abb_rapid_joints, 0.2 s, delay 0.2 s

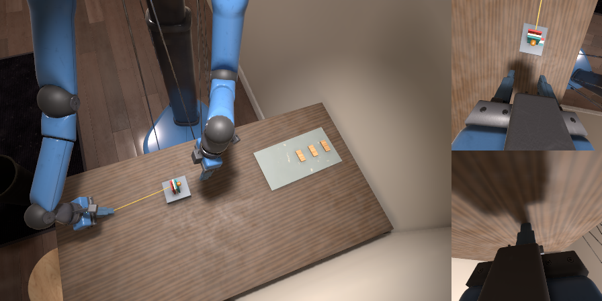R joints 10 41 34 26 -89 59, 598 -209 21, -15 47 -87, -95 -30 0, 0. L joints -6 10 115 14 -114 -60, 492 124 170, 15 -24 -96, -95 -31 -7, 50. Torso joints 773. Base. Camera 745 151 951, -37 7 -92, 4 100 6
T_ROB_R: MoveAbsJ [10.2,40.8,33.6,26.1,-89.4,58.5], vmax, fine, tool0;
T_ROB_R: g_MoveTo 0.0;
T_ROB_L: MoveAbsJ [-5.6,9.6,114.7,14.3,-113.6,-59.5], vmax, fine, tool0;
T_ROB_L: g_MoveTo 50.1;
Set_torso [772.6];
Set_base [0.0,0.0,0.0];

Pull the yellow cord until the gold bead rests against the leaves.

T_ROB_R: MoveAbsJ [9.7,39.4,36.2,26.3,-90.4,59.6], vmax, fine, tool0;
T_ROB_R: g_MoveTo 24.0;
Set_base [0.2,0.0,0.0];
